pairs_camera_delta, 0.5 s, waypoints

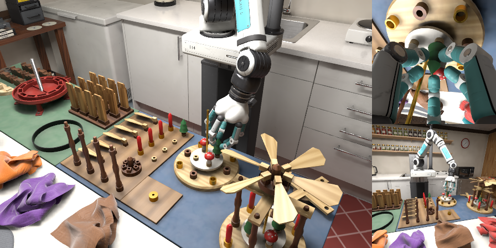R 101 48 910, -30 81 50, -16 48 -86, 31, tips 0 -24 147, 22 -7 146, 13 19 146, -13 19 146, -22 -7 146. Base. Camera 1509, -2 -82 -57

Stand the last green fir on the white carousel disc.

position x=+29 y=-37 z=-1 rotation rx=-0.2 ry=+13.6 rz=+6.8 grip=+2 thumb thumb_x=+0 thumb_y=-2 thumb_z=-1 index index_x=+2 index_y=-1 index_z=+0 middle middle_x=+0 middle_y=+0 middle_z=+1 ring ring_x=-1 ring_y=+1 ring_z=+0 little little_x=-1 little_y=-1 little_z=+0 | base forward=+0 left=+0 turn_left=+0.1
